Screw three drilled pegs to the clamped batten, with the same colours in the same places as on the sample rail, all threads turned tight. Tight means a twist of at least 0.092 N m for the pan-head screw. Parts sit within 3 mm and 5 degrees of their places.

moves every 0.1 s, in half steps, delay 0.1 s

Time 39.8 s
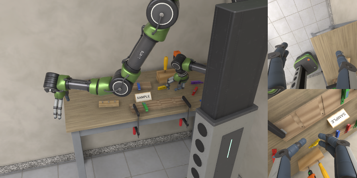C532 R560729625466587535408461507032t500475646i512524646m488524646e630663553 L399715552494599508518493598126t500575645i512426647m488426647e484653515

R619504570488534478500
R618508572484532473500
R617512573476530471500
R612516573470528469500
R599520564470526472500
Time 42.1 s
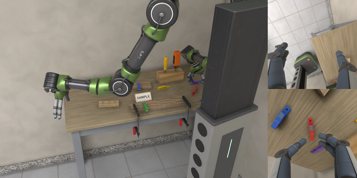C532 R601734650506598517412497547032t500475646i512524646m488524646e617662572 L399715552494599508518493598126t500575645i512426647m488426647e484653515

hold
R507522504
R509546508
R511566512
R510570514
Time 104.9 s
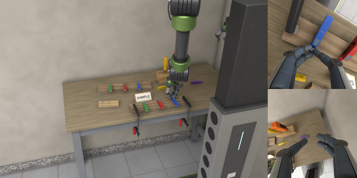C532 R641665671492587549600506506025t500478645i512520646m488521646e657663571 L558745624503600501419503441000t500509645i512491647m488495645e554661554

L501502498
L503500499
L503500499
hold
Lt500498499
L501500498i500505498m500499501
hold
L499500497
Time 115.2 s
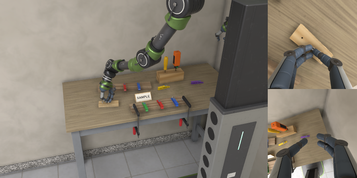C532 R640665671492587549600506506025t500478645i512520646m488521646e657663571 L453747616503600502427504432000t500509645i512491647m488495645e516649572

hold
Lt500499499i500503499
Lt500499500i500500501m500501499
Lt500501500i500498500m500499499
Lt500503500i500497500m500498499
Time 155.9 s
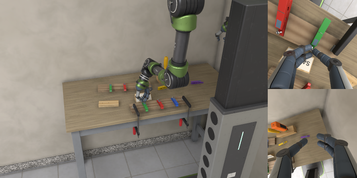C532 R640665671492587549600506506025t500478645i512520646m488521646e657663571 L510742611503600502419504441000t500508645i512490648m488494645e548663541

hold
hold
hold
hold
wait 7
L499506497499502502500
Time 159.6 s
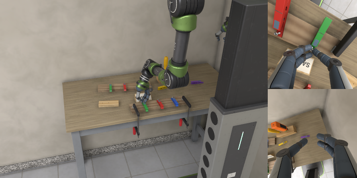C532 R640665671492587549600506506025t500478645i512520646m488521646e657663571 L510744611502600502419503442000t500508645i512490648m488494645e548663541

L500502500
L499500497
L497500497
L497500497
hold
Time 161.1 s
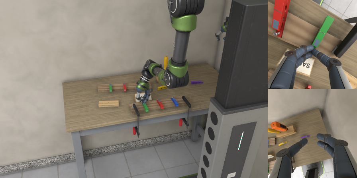C532 R640665671492587549600506506025t500478645i512520646m488521646e657663571 L510745611502600502419503442000t500506644i512495646m488493646e548663542

hold
hold
Lt500498500
Lt500498499
Li500502499
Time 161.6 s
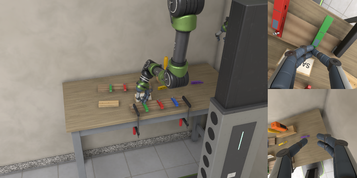C532 R640665671492587549600506506025t500478645i512520646m488521646e657663571 L510745611502600502419503442000t500506644i512495646m488494646e548663541

Lt500498499m500502499
hold
hold
L499500497
L497500497
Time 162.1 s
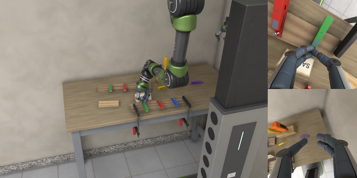C532 R640665671492587549600506506025t500478645i512520646m488521646e657663571 L510745611502600502419503442000t500505644i512495645m488494645e548663541

L495500496
hold
Li500502500
hold
hold
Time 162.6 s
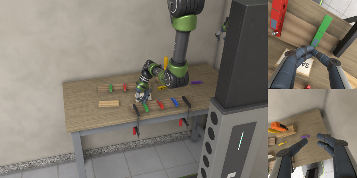C532 R640665671492587549600506506025t500478645i512520646m488521646e657663571 L509745611502600502419503442000t500504644i512496645m488494645e548663541

Lm500498500
hold
hold
Lm500498500
hold
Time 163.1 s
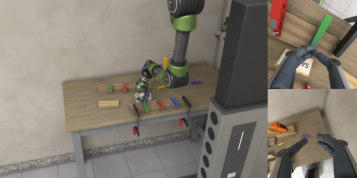C532 R640665671492587549600506506025t500478645i512520646m488521646e657663571 L509745611502600502419503442000t500504644i512496646m488493645e548663541

Lm500498500
hold
Lm500498500
hold
Lm500498500
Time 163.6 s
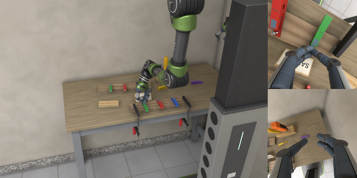C532 R640665671492587549600506506025t500478645i512520646m488521646e657663571 L509746611502600502419503442000t500504644i512496646m488491645e548663541

hold
Lm500498500
hold
Lm500498500
Lt500503500i500498500m500498500
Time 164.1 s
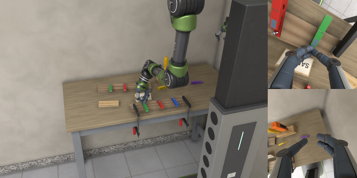C532 R640665671492587549600506506025t500478645i512520646m488521646e657663571 L509745611502600502419503442000t500504644i512496646m488489645e548663541

Lm500498500
Lm500497501
Lt500504501i500498500m500497501
Lt500504501m500496501
Lt500504501i500498500
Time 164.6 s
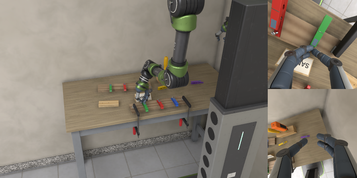C532 R640665671492587549600506506025t500478645i512520646m488521646e657663571 L509746611502600502419503442000t500507644i512494646m488486645e548663541

Lt500504501i500498500
Lt500504501i500498500m500497500
Li500497501
Li500497501m500497500
Li500497501m500497501
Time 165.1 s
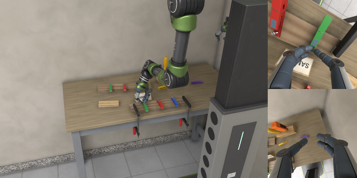C532 R640665671492587549600506506025t500478645i512520646m488521646e657663571 L509746611502600502419503442009t500513645i512492646m488482646e548663541

Lm500496501
hold
hold
hold
Lm500499500
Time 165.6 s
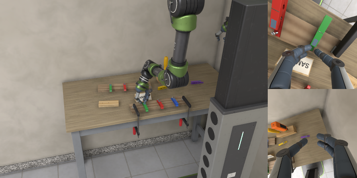C532 R640665671492587549600506506025t500478645i512520646m488521646e657663571 L509746611502600502419503442013t500514646i512489647m488478647e548663541

L501496498
L501490498
L501484498
L501482498
L501480498500496500500
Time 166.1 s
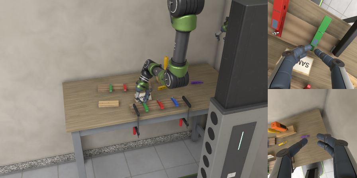C532 R640665671492587549600506506025t500478645i512520646m488521646e657663571 L509744611502600502419503442013t500514646i512489647m488477647e548663541

L502482501500486500500
L501482503500478500500
L500484504500474500500
L500486504500476500500
L501492503500484500500
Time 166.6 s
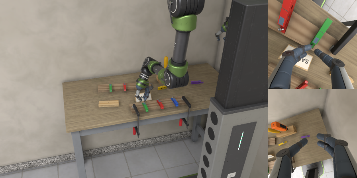C532 R640665671492587549600506506025t500478645i512520646m488521646e657663571 L509741611502600502425503434013t500514646i512489647m488477647e548663542

L500496500
hold
hold
Lt500503500i500495500m500507500
hold
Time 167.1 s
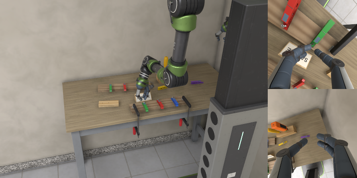C532 R640665671492587549600506506025t500478645i512520646m488521646e657663571 L509740611502600502430503429013t500514646i512489647m488477647e547663543

Li500496500
hold
hold
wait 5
L504494501500512500500
L507490505500526500500
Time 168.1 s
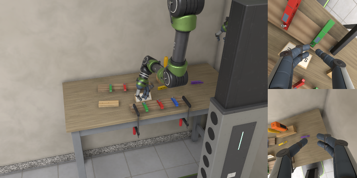C532 R640665671492587549600506506025t500478645i512520646m488521646e657663571 L509740612502600502429503429015t500517646i512485647m488484647e547663543

L510488508500538500500
L511488511499544502500
L511488511499544502500
L511486511499546502500
L511486511499544502500
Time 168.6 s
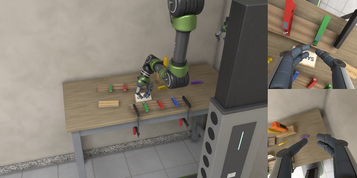C532 R640665671492587549600506506025t500478645i512520646m488521646e657663571 L511738614502600501413502451015t500517646i512485647m488484647e549663541

L510486512499546502500
L511488511499544502500
L511486511502544501500
L511486511502542501500
L509488510502538501500
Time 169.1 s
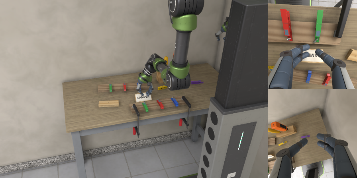C532 R640665671492587549600506506025t500478645i512520646m488521646e657663571 L513735616501600500402501482015t500517646i512485647m488484647e550663537

L507492505499526502500
L504496501500514500500
hold
hold
hold
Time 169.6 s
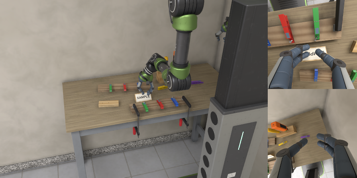C532 R640665671492587549600506506025t500478645i512520646m488521646e657663571 L514734618501600500400501497015t500517646i512485647m488484647e550663535

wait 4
Lt500503501i500497501m500497501
Lt500517504i500483504m500483504
Lt500537505i500465505m500465505
Lt500550500i500451500m500451500
Lt500541497i500459497m500460497
Lt500527494i500471494m500471494
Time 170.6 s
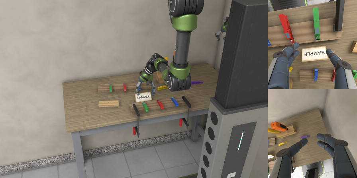C532 R640665671492587549600506506025t500478645i512520646m488521646e657663571 L514734618501600500400501496093t500557650i512447652m488446652e550663535

Li500486496m500486496
Lt500505498
hold
Lt500492500i500508500m500508500
Lt500488500i500512500m500512500
Lt500488500i500511500m500511500
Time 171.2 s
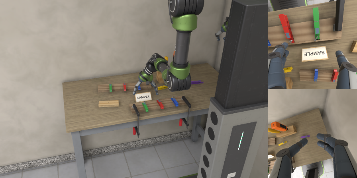C532 R640665671492587549600506506025t500478645i512520646m488521646e657663571 L514734618501600500400501496126t500573646i512428647m488428647e550663535

Lt500489499i500510499m500510499
Lt500489500i500511500m500511500
Lt500489500i500511500m500511500
Lt500488500i500512500m500512500
Lt500488497i500511497m500512497
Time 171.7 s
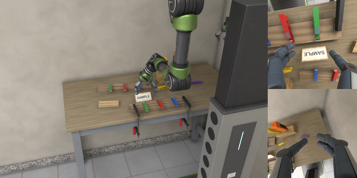C532 R640665671492587549600506506025t500478645i512520646m488521646e657663571 L514734618501600500400501496091t500555646i512447647m488447647e550663535

Lt500488493i500511493m500512493
Lt500487487i500513487m500512487
Lt500488486i500512486m500512486
Lt500489490i500511490m500511490
Lt500490495i500510495m500510495
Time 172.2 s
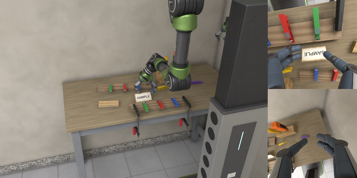C532 R640665671492587549600506506025t500478645i512520646m488521646e657663571 L514734618501600500400501496052t500535634i512466635m488466635e550663535

Lt500490499i500510499m500510499
Lt500496500i500502500m500502500
Lt500497498i500502499m500502499
Lt500497500i500503500m500503500
Lt500495500i500505500m500505500
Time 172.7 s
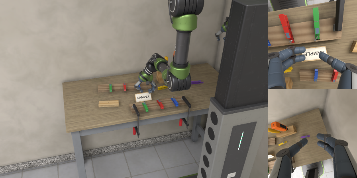C532 R640665671492587549600506506025t500478645i512520646m488521646e657663571 L514734618501600500400501496031t500524629i512476630m488476630e550663535

hold
Lt500499500i500501500m500501500
Lt500498498i500502499m500502499
Lt500499500i500503500m500502500
Lt500498500i500502500
Lt500497500i500502500m500502500
Lt500501500i500500501m500500501
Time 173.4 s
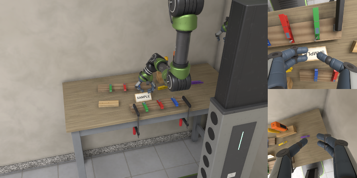C532 R640665671492587549600506506025t500478645i512520646m488521646e657663571 L514734618501600500400501496019t500518629i512482630m488482630e550663535

Lt500500501m500501500
hold
Li500501500
L501500498
L501508498
L501518498
L501524498
L501528498
L499528497
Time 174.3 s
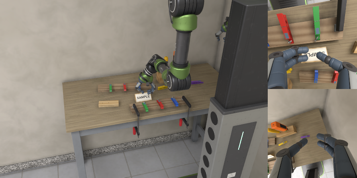C532 R640665671492587549600506506025t500478645i512520646m488521646e657663571 L514736618501600500400501496018t500518630i512483631m488483630e550663535

L499528497
L499528497
L501528498
L501520498
hold
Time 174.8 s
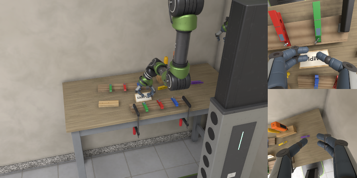C532 R640665671492587549600506506025t500478645i512520646m488521646e657663571 L514742618501600500400501496018t500518630i512483631m488483630e550663537

hold
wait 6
L496506492500498500500
L492512486499496502500
L490518481499494502500
L490520481499494502500
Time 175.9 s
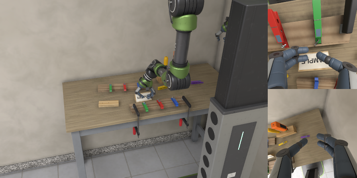C532 R640665671492587549600506506025t500478645i512520646m488521646e657663571 L514745617501600500400501496018t500518630i512483631m488483630e550663537

L493518485
L495514490
L498512495500498500500
L499512497
hold
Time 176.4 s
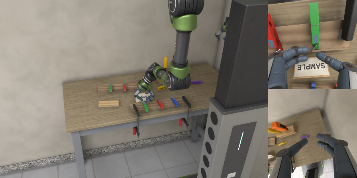C532 R640665671492587549600506506025t500478645i512520646m488521646e657663571 L512748614500600500400500493018t500518630i512483631m488483630e550663537

hold
L501500498
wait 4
L501502498
hold
L500504500502498501500
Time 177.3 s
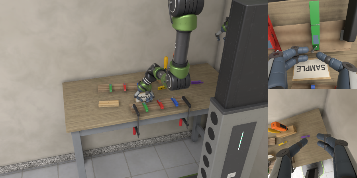C532 R640665671492587549600506506025t500478645i512520646m488521646e657663571 L512750614500600500400500492018t500518630i512483631m488483630e550663537

hold
L500502500
L501500498500500500500
L501500498
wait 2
Lt500494499i500506499m500505500
hold
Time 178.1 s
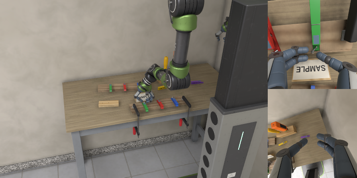C532 R640665671492587549600506506025t500478645i512520646m488521646e657663571 L512750614500600500400500492018t500518630i512483631m488483630e550663538

Lt500495500i500505500m500505500
Lt500495500i500505500m500505500
Lt500495500i500505500m500505500
Lt500495500i500505500m500505500
Lt500495500i500505500m500505500
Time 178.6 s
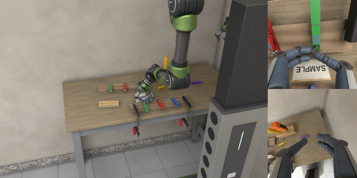C532 R640665671492587549600506506025t500478645i512520646m488521646e657663571 L512750614500600500400500492003t500510629i512490631m488490631e550663538

Lt500501500i500499500m500505500
Lt500499498i500502498m500500499
Lt500498497i500503497m500500498
Lt500497498m500499499
Lt500497499i500504498m500501499
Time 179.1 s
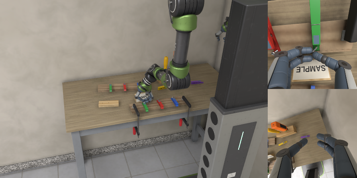C532 R640665671492587549600506506025t500478645i512520646m488521646e657663571 L512750614500600500400500492000t500508628i512491631m488494630e550663538

Lt500498500m500501500
hold
hold
L501496498
L500492500
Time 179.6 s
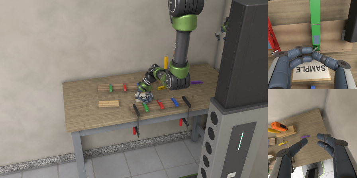C532 R640665671492587549600506506025t500478645i512520646m488521646e657663571 L512750614500600500400500492000t500507628i512491631m488495629e550663538

L500488500
L501488498
L499484497501500498500
L499482497
L501478498
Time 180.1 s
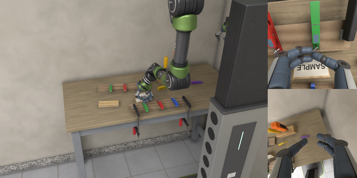C532 R640665671492587549600506506025t500478645i512520646m488521646e657663571 L512748615500600500400500492000t500507628i512491631m488495629e550663537

L501480498
L501486498
L501492498t500499500i500505497
hold
hold
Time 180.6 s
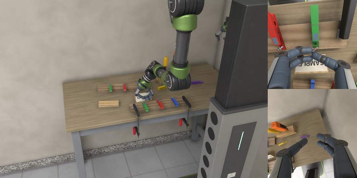C532 R640665671492587549600506506025t500478645i512520646m488521646e657663571 L512745615501600500400501492000t500507628i512491631m488495629e550663536

hold
hold
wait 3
L499482497
L496462499500498500500
L482434502500492500500
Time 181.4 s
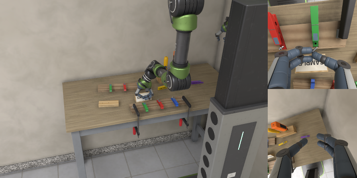C532 R640665671492587549600506506025t500478645i512520646m488521646e657663571 L512744615501600500400501492000t500507629i512491631m488495629e550663536

L464416504500486500500
L430420510500480500500
L403440515500474500500
L382476518497468501500
L373506519499464502500
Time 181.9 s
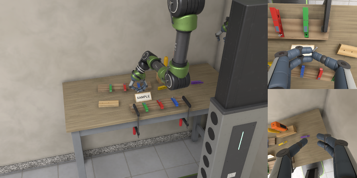C532 R641665671492587549600506506025t500478645i512520646m488521646e657663571 L500730617501600501402501479000t500507629i512491631m488495629e549663539

L372530518499464502500
L377546516499464502500
L387554516499468502500
L400558512499474502500
L417556510501480503500
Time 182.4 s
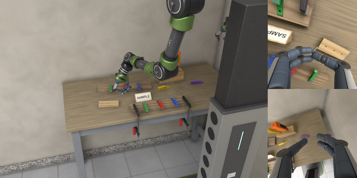C532 R640665671492587549600506506025t500478645i512520646m488521646e657663571 L474738621500600500411500455000t500507629i512491631m488495629e537660557

L437550509501484503500
L462532505
L482514502500494500500
L496502499500498500500
hold
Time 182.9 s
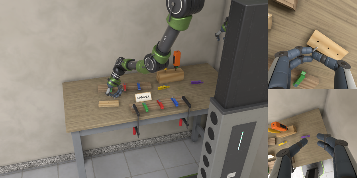C532 R640665671492587549600506506025t500478645i512520646m488521646e657663571 L464746623500600500415500447000t500507629i512491631m488495629e526654568

hold
hold
hold
L501500498
hold
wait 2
